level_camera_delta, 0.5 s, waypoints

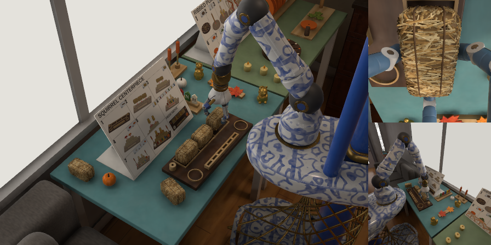R 136 1246 1327, 0 100 0, -40 1 92, 59, tips 0 -38 146, 33 19 146, -32 18 146. Base. Camera 1320, 0 70 72, 100 1 0

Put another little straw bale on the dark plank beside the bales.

R500508500500500500485t500508498i491493497m509495498
